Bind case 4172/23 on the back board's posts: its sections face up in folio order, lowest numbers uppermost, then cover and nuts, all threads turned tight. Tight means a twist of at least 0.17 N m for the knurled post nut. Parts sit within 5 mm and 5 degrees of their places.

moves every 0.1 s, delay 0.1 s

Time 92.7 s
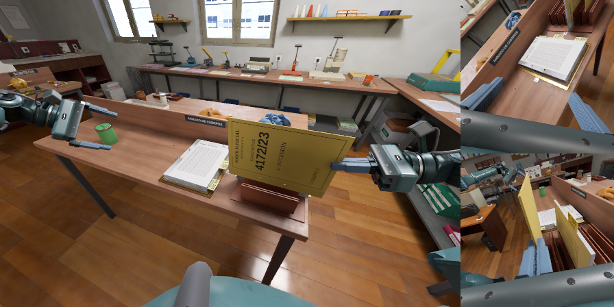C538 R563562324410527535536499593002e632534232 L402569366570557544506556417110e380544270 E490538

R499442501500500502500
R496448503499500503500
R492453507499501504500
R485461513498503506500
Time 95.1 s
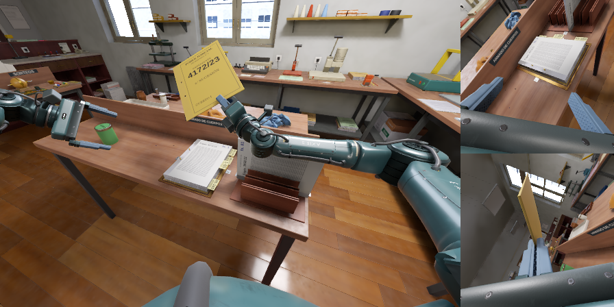C538 R488548377451475584532584544002e586561313 L402569366569557544506556417110e380544270 E490538

R475544486492513512500
R476545484491513511500
R475545483491514511500
R475545482492514511500
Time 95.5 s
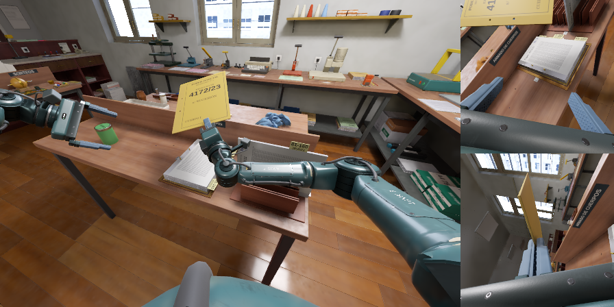C538 R477567371473481594524594526002e565577312 L402569366569557544506556417110e380544270 E490538

R475545482492513511500e448530484
R476546482491513511500e448526480
R476545482492513511500e449523477
R478545483492512510500e452520475
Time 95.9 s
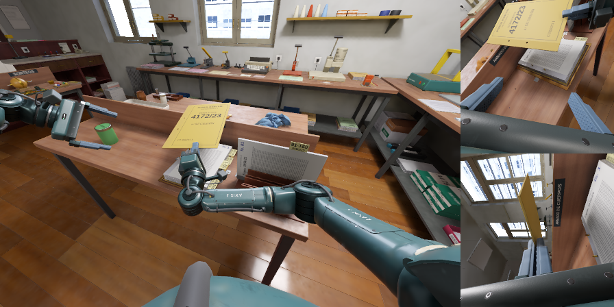C538 R467587364495491599511599510002e542589304 L402570366569557544506556417110e380544270 E490538

R481542486493510508500
R487536491495507506500
R492532494498504504500
R497528497
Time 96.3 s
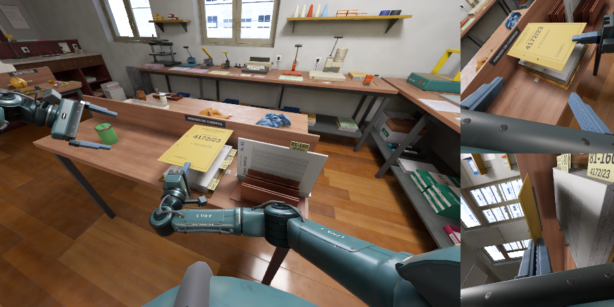C538 R460603359509499600501600500002e529594295 L402569366569557544506556417110e381544270 E490538

R499524499
R500517500
R500511500
R500505500
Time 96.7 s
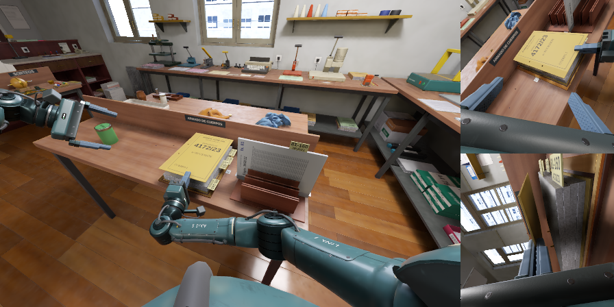C538 R460612358510500600500600500002e527596292 L402569366569557544506556417110e381544270 E490538

hold
hold
hold
hold
R500501501
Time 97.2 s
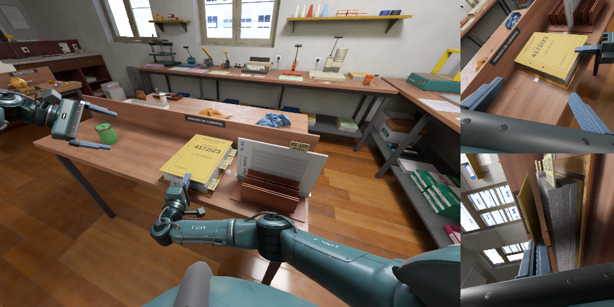C538 R460613358510500600500600500002e527596292 L402569366569557544506556417110e381544270 E490538

R500502501
R500504501
R501506501
R501505501500500499500
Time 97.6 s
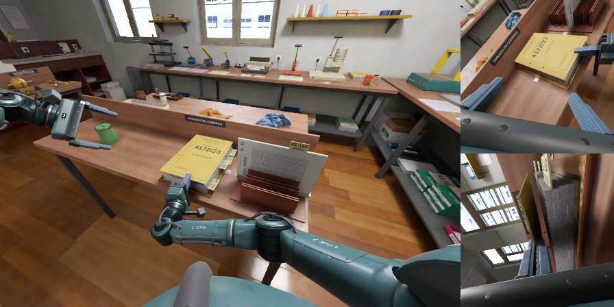C538 R460615359510500600500600500002e527596292 L402569366569557544506556417110e381544270 E490538

hold
R499501500499500498500
R499501500499501498500
R500500500499501498500
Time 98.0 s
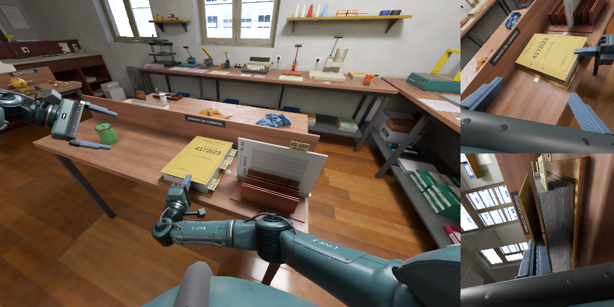C538 R460616359510501599503600498002e526596291 L402569366569557544506556417110e381544270 E490538

R500500500499500498500
R500500500499499498500
R500500500499500498500
hold
